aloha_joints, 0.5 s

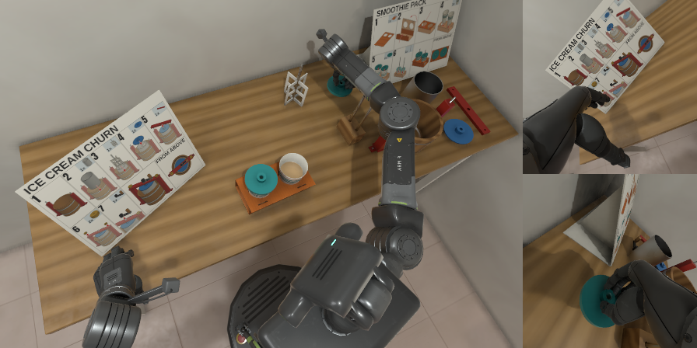R joints 115 49 -122 46 -106 90 -80, 558 -625 95, 0 0 -100, -27 -96 0, 18, tips 15 32 123, 22 65 125, 3 65 125, -13 60 122, -27 62 109. L joints 97 81 -56 136 87 -87 45, 380 282 195, 0 0 -100, -99 17 0, 96, tips 15 12 123, 21 -104 125, 4 -106 125, -13 -107 121, -28 -104 102. Torso joints 189. Base. Camera 170 149 949, 29 -32 -90, -62 -78 8
[1.697, 1.417, -0.978, 2.375, 1.514, -1.510, 0.791, 1.00, 0.015, 0.012, 0.123, 0.021, -0.104, 0.125, 0.004, -0.106, 0.125, -0.013, -0.107, 0.121, -0.028, -0.104, 0.102, 2.013, 0.859, -2.129, 0.796, -1.842, 1.574, -1.395, 0.19, 0.015, 0.032, 0.123, 0.022, 0.065, 0.125, 0.003, 0.065, 0.125, -0.013, 0.060, 0.122, -0.027, 0.062, 0.109, 0.189, 0.000, 0.000, 0.000]

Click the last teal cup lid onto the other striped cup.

[1.690, 1.418, -0.984, 2.375, 1.506, -1.503, 0.791, 1.00, 0.015, 0.012, 0.123, 0.021, -0.106, 0.125, 0.004, -0.106, 0.125, -0.013, -0.107, 0.121, -0.028, -0.104, 0.102, 2.341, 1.017, -2.148, 1.297, -1.907, 1.715, -1.476, 0.04, 0.017, 0.058, 0.112, 0.021, 0.046, 0.118, 0.004, 0.055, 0.121, -0.013, 0.060, 0.122, -0.027, 0.061, 0.109, 0.191, 0.000, 0.000, 0.000]
